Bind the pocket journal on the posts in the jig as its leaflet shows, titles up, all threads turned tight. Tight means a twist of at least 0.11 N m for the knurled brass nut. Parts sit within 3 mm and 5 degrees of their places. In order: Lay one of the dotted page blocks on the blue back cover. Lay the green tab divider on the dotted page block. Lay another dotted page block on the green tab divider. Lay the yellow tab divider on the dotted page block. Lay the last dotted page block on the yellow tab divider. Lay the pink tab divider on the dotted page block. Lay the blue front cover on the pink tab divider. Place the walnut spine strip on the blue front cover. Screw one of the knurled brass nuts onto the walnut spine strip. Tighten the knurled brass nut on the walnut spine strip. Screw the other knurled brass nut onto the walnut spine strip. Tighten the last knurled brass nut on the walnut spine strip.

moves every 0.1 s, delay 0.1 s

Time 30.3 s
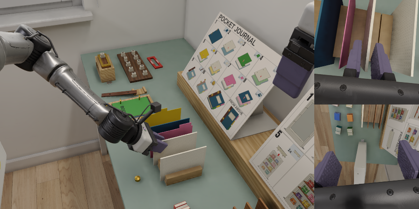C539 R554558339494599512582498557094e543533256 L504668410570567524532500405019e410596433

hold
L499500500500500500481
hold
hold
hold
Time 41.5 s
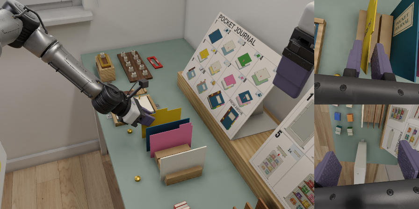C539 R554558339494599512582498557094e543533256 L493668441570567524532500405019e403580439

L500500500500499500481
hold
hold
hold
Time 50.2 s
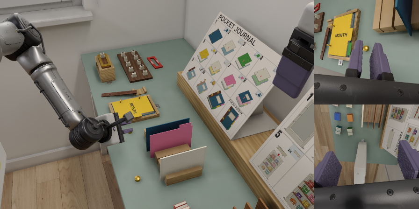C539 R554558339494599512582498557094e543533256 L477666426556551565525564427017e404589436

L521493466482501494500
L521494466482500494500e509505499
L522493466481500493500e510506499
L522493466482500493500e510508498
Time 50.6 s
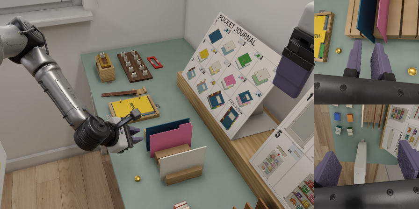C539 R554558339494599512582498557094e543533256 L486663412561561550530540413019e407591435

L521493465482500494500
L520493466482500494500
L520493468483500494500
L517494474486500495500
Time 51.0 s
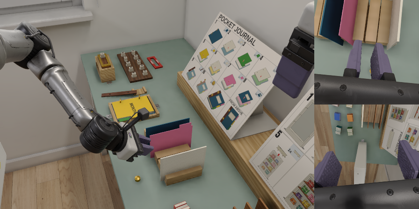C539 R554558339494599512582498557094e543533256 L494660398567566533532514406019e410596434

L512496480489501496500
L507497488493501498500
L503499495497500499500
hold
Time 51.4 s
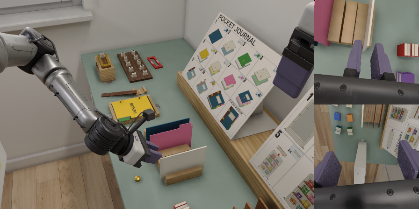C539 R554558339494599512582498557094e543533256 L499659391570567524532500405019e412597433

hold
hold
L505506502
L512512504
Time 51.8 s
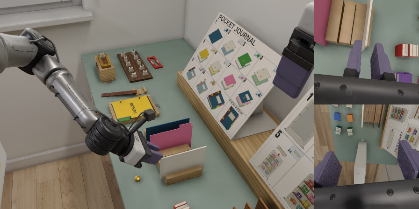C539 R554558339494599512582498557094e543533256 L499659391570567524532500405019e412598433

L518517506
L520518507
L518517506
L514513504
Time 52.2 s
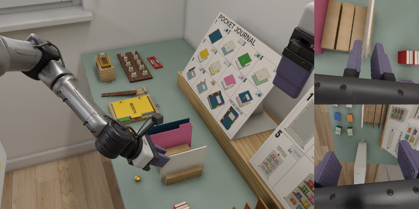C539 R554558339494599512582498557094e543533256 L506666393570567524532500405019e417603430

L508507503
hold
L500500501
L499500500500500500481
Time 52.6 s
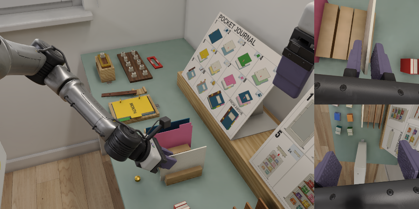C539 R554558339494599512582498557094e543533256 L509668394570567524532500405019e418604429

hold
hold
hold
hold
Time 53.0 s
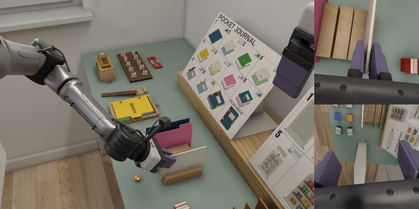C539 R554558339494599512582498557094e543533256 L509668394570567524532500405004e418604430

hold
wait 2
L500492500
L500482500
L501468500
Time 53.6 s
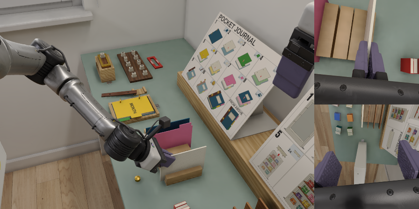C539 R554558339494599512582498557094e543533256 L509666394570567524532500405003e418602430

L501459500
L500456500
L500458501
L500467500
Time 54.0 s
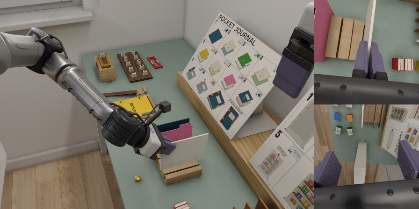C539 R554558339494599512582498557094e543533256 L509650394570567524532500405003e417595435

L500477500
L501489500
L501496500
L500500500
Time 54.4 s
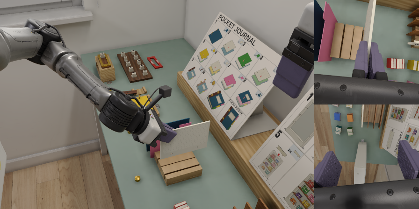C539 R554558339494599512582498557094e543533256 L509642394570567524532500405003e417592436

hold
L500498500
L500490500
L499480502501500500500
L493474512505500502500
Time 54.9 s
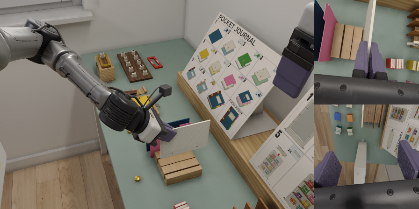C539 R554558339494599512582498557094e543533256 L509640394570567524532500405003e417590437

L486475524510500504500
L479485535515500505500
L475496541518500505500
L473502544519500506500
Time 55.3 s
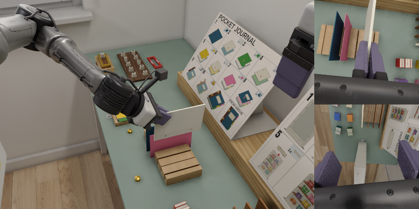C539 R554558339494599512582498557094e543533256 L503632405567566534532516407003e410579440

L473503545519500507500
L473502545519500507500
L473502544519500506500
L473502544519500506500
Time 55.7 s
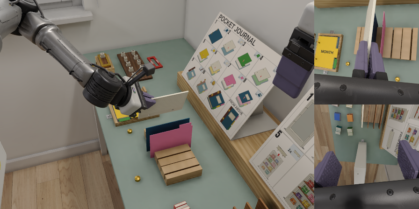C539 R554558339494599512582498557094e543533256 L492632423561560551529544415003e402568441

L474503543519500506500
L475507542519500507500
L476513539519500507500
L479521537519499507500
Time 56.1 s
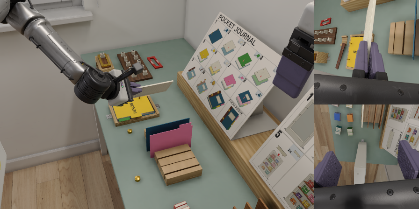C539 R554558339494599512582498557094e543533256 L481635441556550566523567430003e398562441

L482528534519499506500
L485536530519500506500
L486542528519500506500
L487545527519500507500
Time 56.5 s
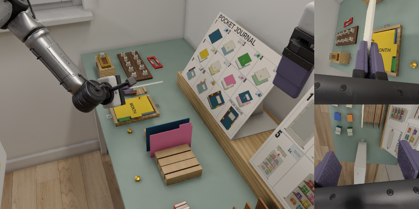C539 R554558339494599512582498557094e543533256 L474647455552535578517585451003e400572440

L488545526519500507500
L488544525517500506500e515541490
L489542522515499505500
L493534516510499503500
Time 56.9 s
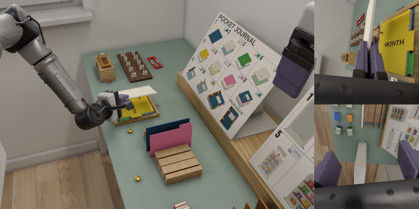C539 R554558339494599512582498557094e543533256 L469665465550518584508596474003e405589436

L496525509
L499513504
L500505502
L500500501500500500500
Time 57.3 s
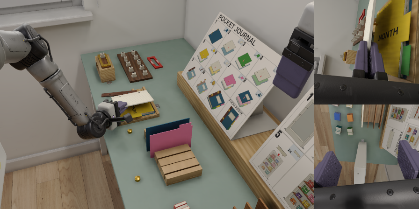C539 R554558339494599512582498557094e543533256 L467674469549514586507598480003e407595434

hold
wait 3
L500501500
L500503500
L500506499
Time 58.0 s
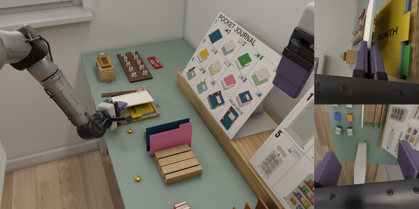C539 R554558339494599512582498557094e543533256 L467674469549514586507598480003e407595434

L500506499
L501506499
L501506500
L500507500
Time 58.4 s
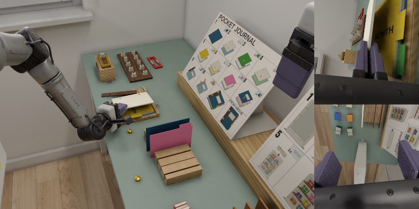C539 R554558339494599512582498557094e543533256 L467677469549514586507598480003e408598433

L500506500
L500505500
hold
hold
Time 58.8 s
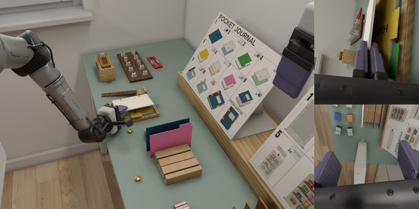C539 R554558339494599512582498557094e543533256 L467679469549514586507598480003e409599432

hold
L500500500500500500510
hold
hold
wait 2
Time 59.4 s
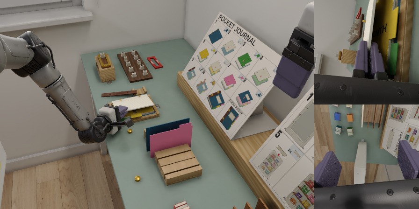C539 R554558339494599512582498557094e543533256 L467679469549514586506598480008e409599432

hold
L497499495
L493499488
L488500480
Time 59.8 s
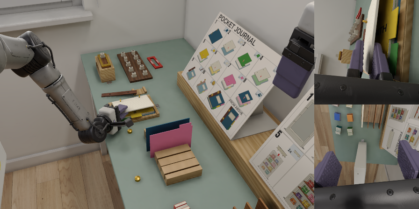C539 R554558339494599512582498557094e543533256 L467679468549514586507598480013e408599432

L486501475
L487496473498500499500
L491488474493500497500
L498482476488500496500
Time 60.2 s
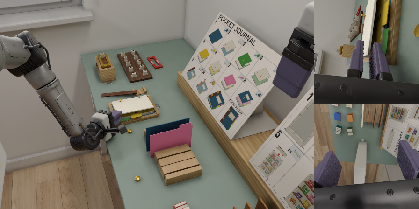C539 R554558339494599512582498557094e543533256 L462678457549516585507597478013e404596433

L505479479485500495500
L510480480483500494500
L513485480482500493500
L516490480482500493500
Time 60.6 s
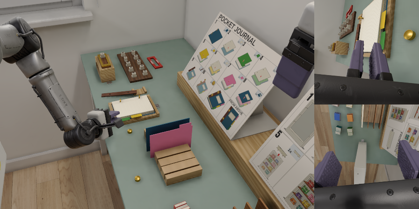C539 R554558339494599512582498557094e543533256 L464670448551530581514589457013e402587436

L517493480482500494500
L517494480482500494503
L516494480481501494500
L516494479481501494500
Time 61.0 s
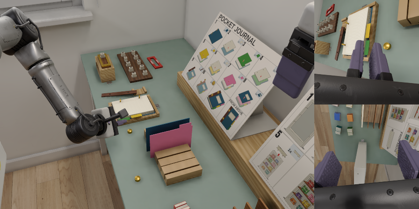C539 R554558339494599512582498557094e543533256 L470667441554543572521576439013e402584437

L517494479482500493500
L517494479482500493500
L517494480482500494500
L516493480482500494500
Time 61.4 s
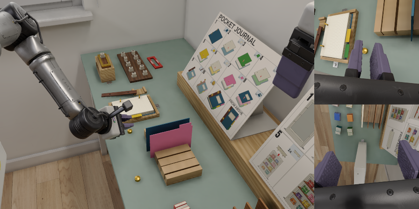C539 R554558339494599512582498557094e543533256 L477664431559557557528552419016e402581438

L517493479482500494500
L517493479482500494503
L517493479481500494500
L516494480482500494500
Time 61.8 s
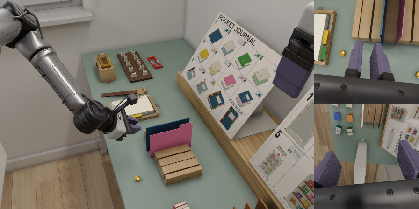C539 R554558339494599512582498557094e543533256 L484662423564564542531528409016e402579439

L515494480483500494500
L513494483486501495500
L509495487489501496500
L506497493494500498500
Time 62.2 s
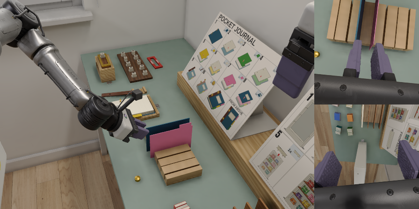C539 R554558339494599512582498557094e543533256 L490659415569567527532504405019e403579439

L502499497497500499500
hold
hold
hold
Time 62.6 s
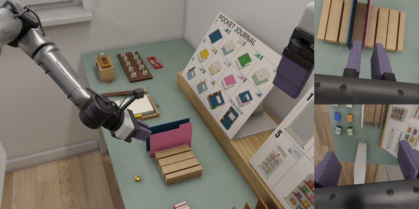C539 R554558339494599512582498557094e543533256 L491659414570567524532500405019e403579439

L506506502
L513512504
L519517506
L520519507
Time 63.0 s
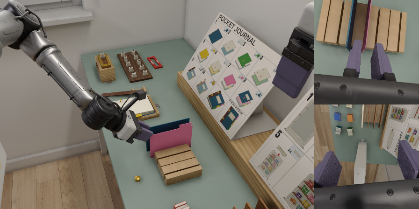C539 R554558339494599512582498557094e543533256 L494662415570567524532500405019e406584438

L518517507e514515496
L514513505e512511497
L508507503
hold
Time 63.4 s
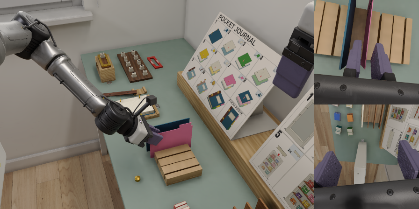C539 R554558339494599512582498557094e543533256 L501668418570567524532500405019e410589437

hold
L500500500500500500481
hold
hold
hold
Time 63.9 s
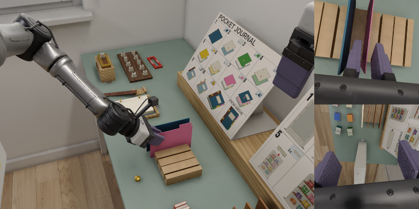C539 R554558339494599512582498557094e543533256 L501669418570567524532500405019e410589437

hold
hold
hold
hold
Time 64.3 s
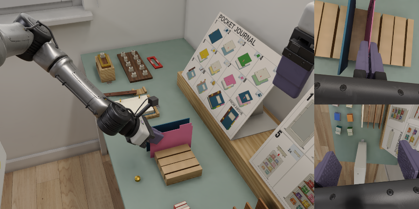C539 R554558339494599512582498557094e543533256 L501668418570567524532500405001e410589437

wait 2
L500491500
L500481500
L500468500
L500460500
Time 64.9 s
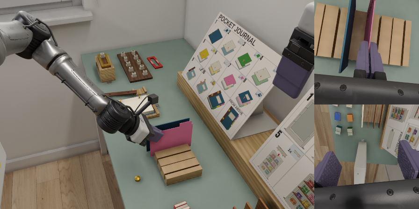C539 R554558339494599512582498557094e543533256 L501664418570567524532500405001e409584438

L500456500
L500458500
L501467500
L501477500
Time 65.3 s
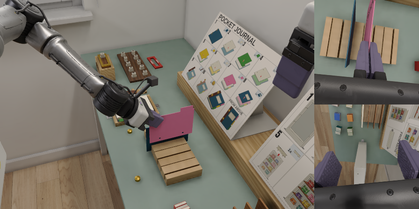C539 R554558339494599512582498557094e543533256 L501646418570567524532500405001e406574441

L500489500
L500496500
hold
hold
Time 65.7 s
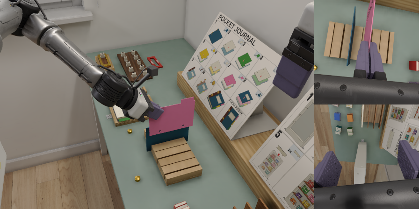C539 R554558339494599512582498557094e543533256 L501642418570567524532500405001e405572441

L500490500
L499480501501500500500
L495474506506500502500
L490478510511500504500
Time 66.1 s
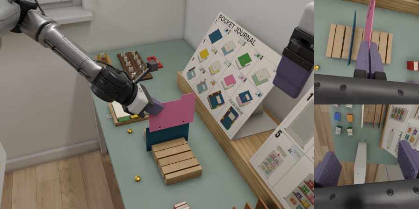C539 R554558339494599512582498557094e543533256 L500636419570567526532503405001e404568442

L486488513515500505500
L484500515517500506500
L483506516519500506500
L483507517519500506500
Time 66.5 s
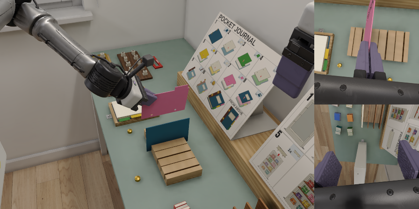C539 R554558339494599512582498557094e543533256 L494634424565564541531527409001e402566442

L483507517519500506500
L483507517519500507500
L483506517519500507500
L482507517519499507500
